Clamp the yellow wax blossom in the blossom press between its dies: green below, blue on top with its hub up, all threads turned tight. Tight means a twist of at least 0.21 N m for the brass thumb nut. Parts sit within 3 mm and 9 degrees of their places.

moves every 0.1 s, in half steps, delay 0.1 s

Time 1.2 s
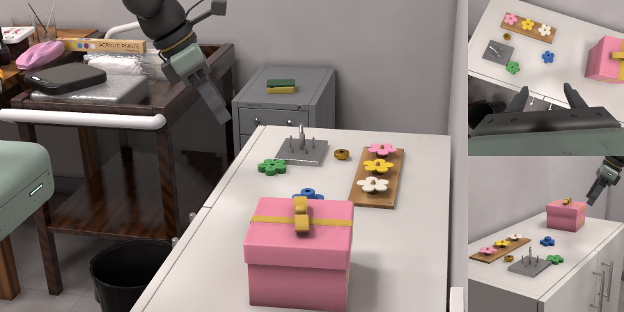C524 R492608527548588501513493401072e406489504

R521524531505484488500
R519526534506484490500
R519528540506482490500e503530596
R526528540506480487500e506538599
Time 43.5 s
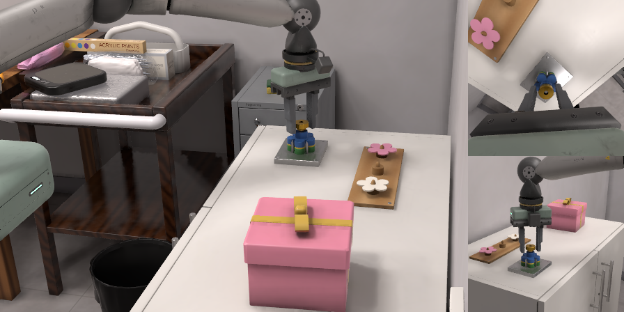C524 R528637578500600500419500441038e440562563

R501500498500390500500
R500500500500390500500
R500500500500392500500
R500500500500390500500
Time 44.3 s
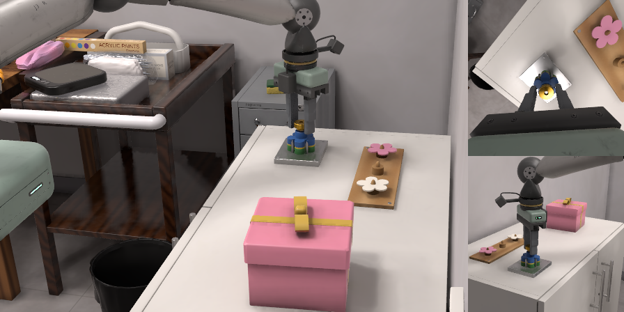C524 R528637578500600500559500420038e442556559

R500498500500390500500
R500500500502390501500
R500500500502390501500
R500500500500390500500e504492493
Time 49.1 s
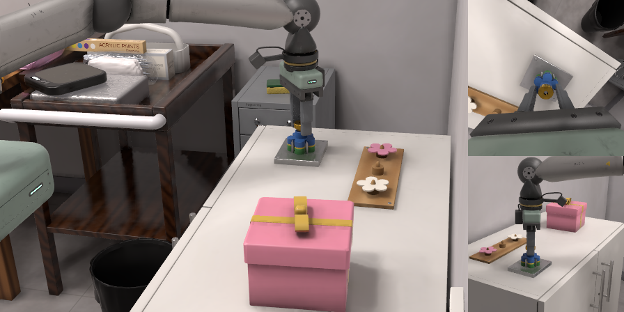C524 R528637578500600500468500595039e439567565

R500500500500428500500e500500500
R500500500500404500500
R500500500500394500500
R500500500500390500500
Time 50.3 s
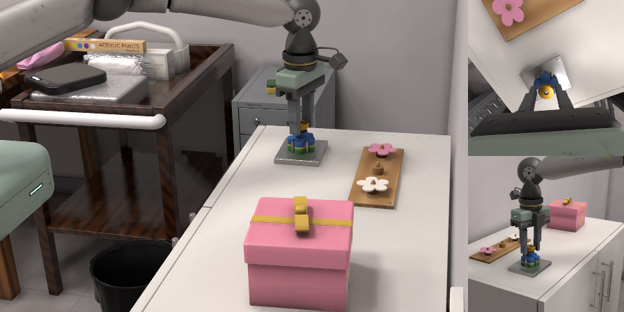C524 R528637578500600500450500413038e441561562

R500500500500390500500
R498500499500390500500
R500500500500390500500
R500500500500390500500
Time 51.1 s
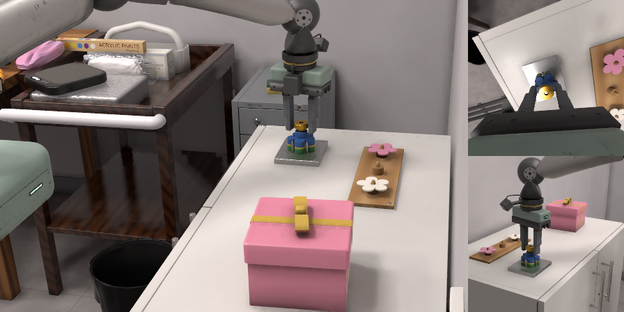C524 R528637578500600499592500461038e442556559

R500500500502390501500
R501500498500390500500
R500500500500390500500
R500500500500392500500
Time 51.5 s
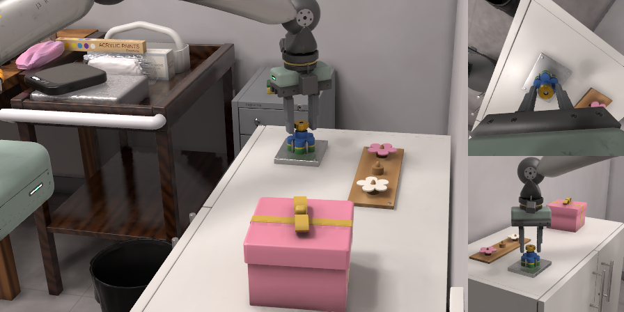C524 R528637578500600500590500543038e444553556

R500500500500392500500
R500500500500398500500
R500500500500436500500
hold
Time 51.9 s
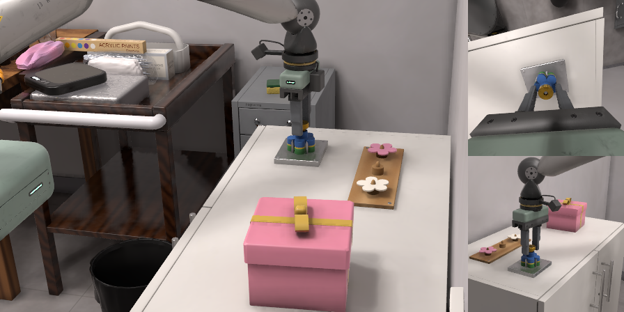C524 R528637578500600500540500592038e446550553

hold
hold
R500500500500520500462
R500500500500544500500
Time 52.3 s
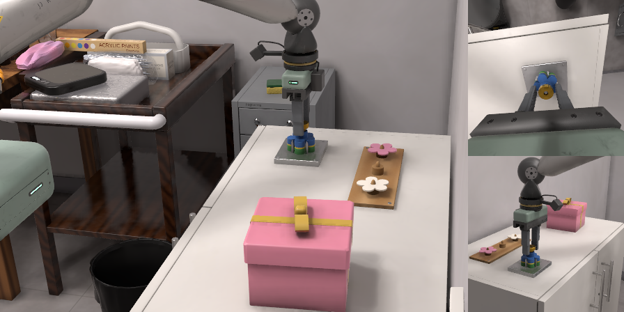C524 R528637578500600500532500595038e446549553

R500500500500572500500
R500500500500596500500
R500500500500608500500
R500500500500610500500
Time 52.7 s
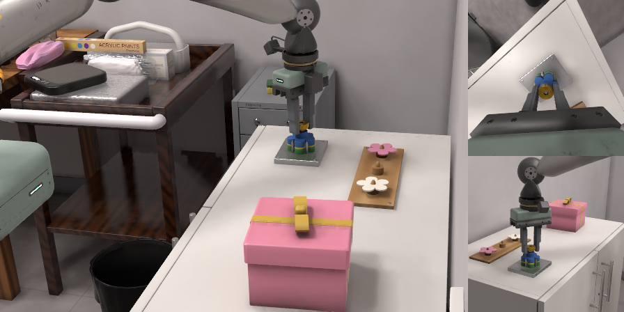C524 R528637578500600500581500558029e445551555

R500500500500610500500
R500500500500610500500
R500500500500608500500
R500500500500608500500
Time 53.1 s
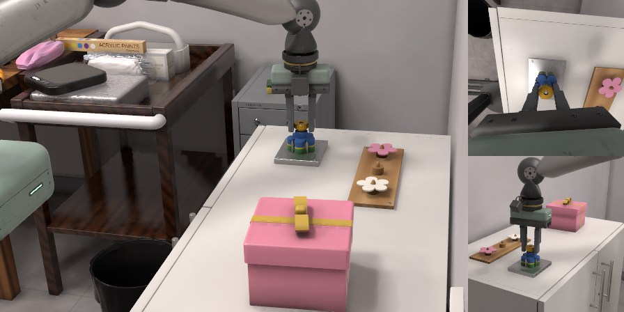C524 R528637578500600500597500477029e443554558

R500500500500610500500
R500500500500610500500
R500500500500610500500
R500500500500610500500
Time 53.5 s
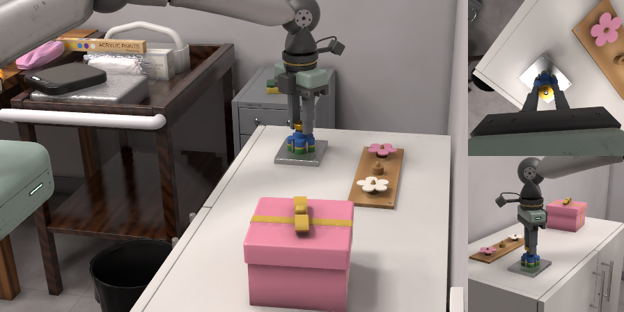C524 R528637578500600500557500418029e442557560

R500500500500610500500
R500500500500610500500
R500500500500608500500
R500500500500608500500
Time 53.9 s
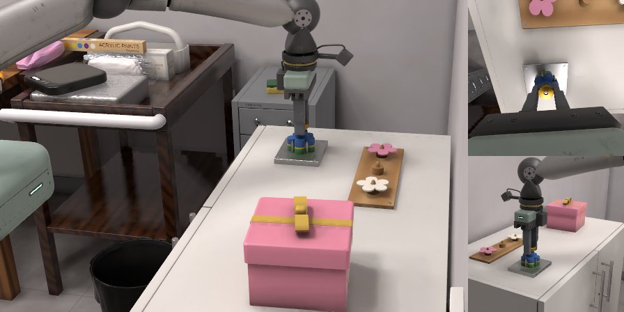C524 R528637578500600500476500403029e441560562

R500500500500610500500
R500500500500610500500
R500500500500610500500
R500500500500610500500
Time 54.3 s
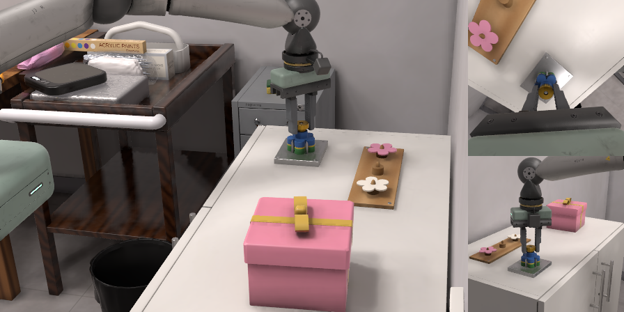C524 R528637578500600500407500463029e440562563

R500500500500610500500
R500500500500610500500
R500500500500608500500
R500500500500610500500
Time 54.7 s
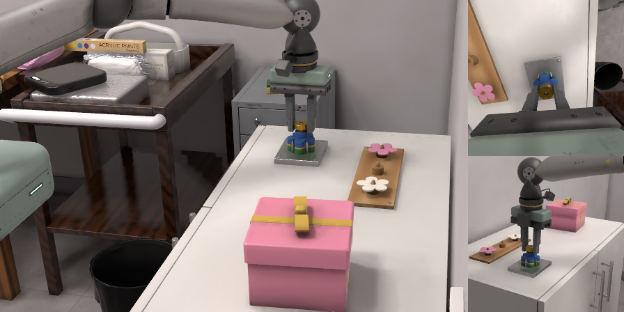C524 R528637578500600500406500535029e439565564

R500500500500610500500
R500500500500602500500
R500500500500564500500
hold
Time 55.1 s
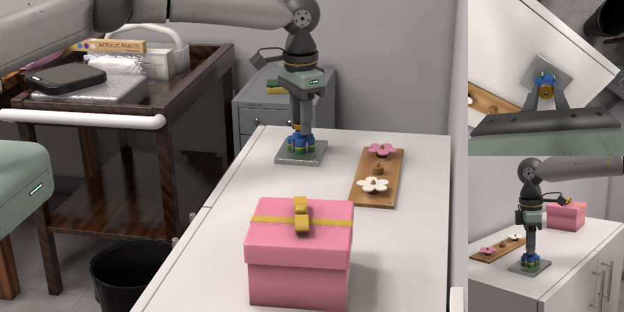C524 R528637578500600500467500594029e439567565

hold
hold
R500500500500480500510
R500500500500456500509e497500500
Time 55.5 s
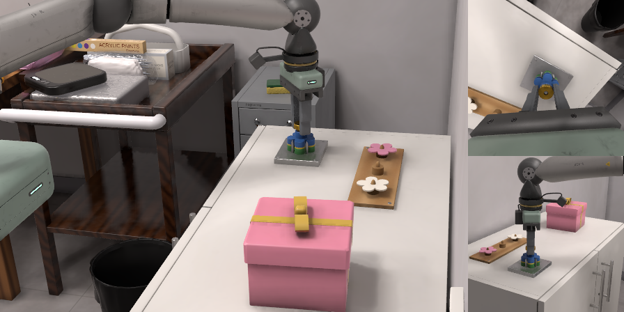C524 R528637578500600500471500596029e439567565

R500500500500428500500
R500500500500404500500
R500500500500392500500
R500500500500390500500
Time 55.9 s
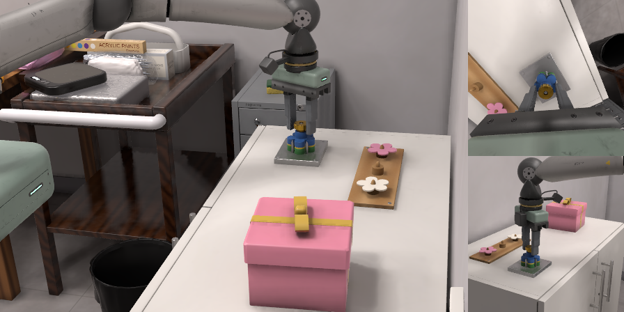C524 R528637578500600500420500560038e439566564

R500500500500392500500
R500500500500392500500
R500500500500390500500
R500498500500390500500e501496498
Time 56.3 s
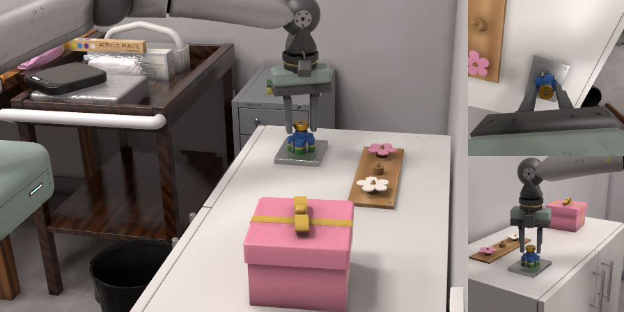C524 R528637578500600500402500480038e440563563

R500498500500390500500
R499502502500390500500
R500500500500390500500
R501500498500390500500
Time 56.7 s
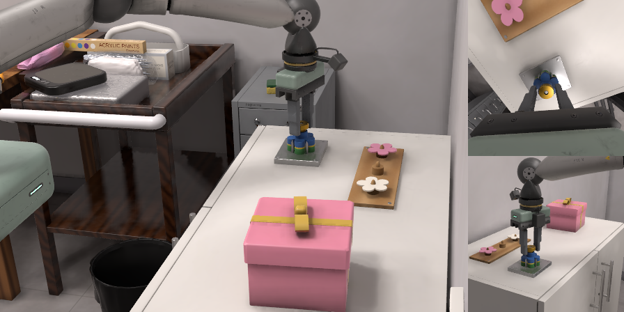C524 R528637578500600500450500413038e440562563

R501500498500390500500
R500500500500392500500
R499500502500392500500
R500500500500390500500
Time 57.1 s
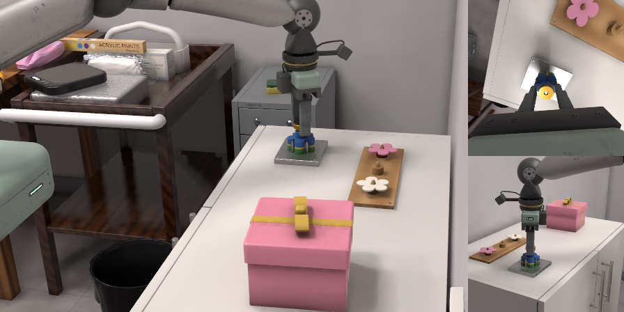C524 R528637578500600499532500405038e441559561

R500500500500390500500
R500500500502390501500
R500500500502390501500
R500498500500392500500
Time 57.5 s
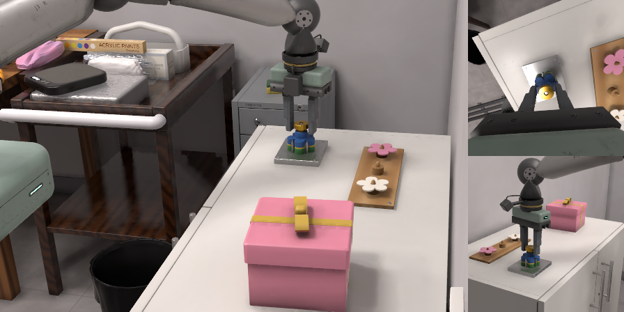C524 R528638578500600500587500452038e443556559

R500500500500392500500
R501500498500390500500
R500498500500390500500
R499500502500390500500
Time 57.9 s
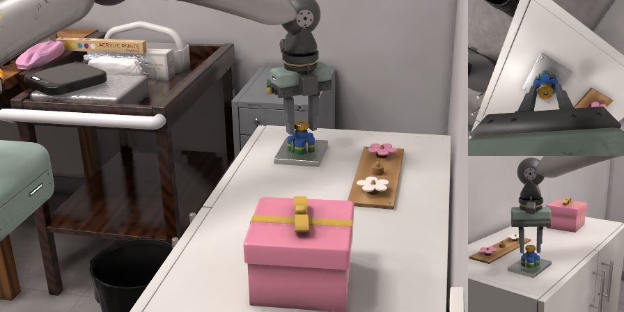C524 R528637578500600500594500533038e444553556

R500502500500390500500
R500500500500398500500
R500498500500438500500
R501500498500480500500
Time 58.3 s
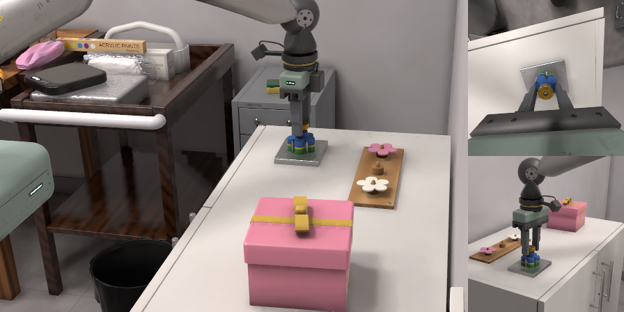C524 R528637578500600500535500594038e445550553

R500500500
hold
R500500500500504500462
R500500500500520500500
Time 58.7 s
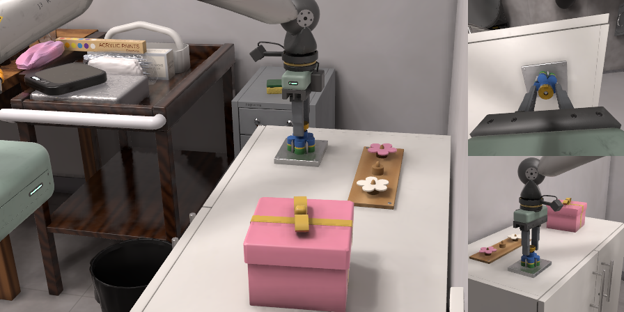C524 R528637578500600500532500595038e446549553

R500500500500540500500
R500500500500572500500
R500500500500598500500
R500500500500606500500
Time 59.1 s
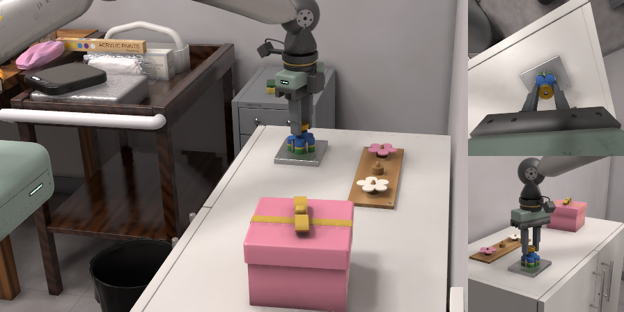C524 R528637578500600500560500580029e445551554

R500500500500610500500
R500500500500610500500
R500500500500610500500
R500500500500610500500
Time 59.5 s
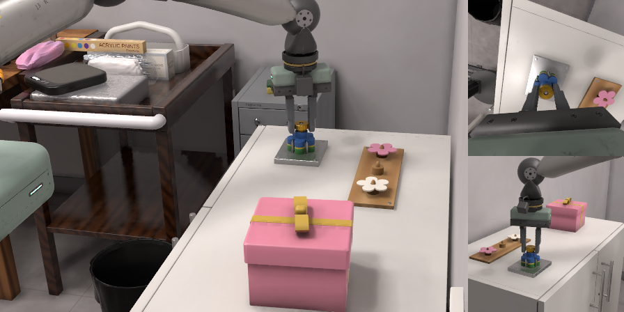C524 R528637578500600500600500498029e443553557

R500500500500610500500
R500500500500610500500
R500500500500610500500
R500500500500608500500
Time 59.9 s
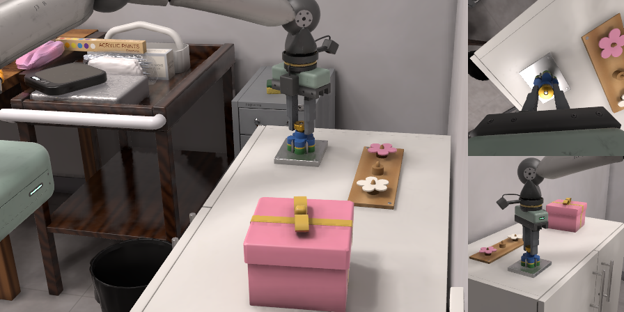C524 R528637578500600500573500431029e442556559

R500500500500610500500
R500500500500610500500
R500500500500610500500
R500500500500610500500
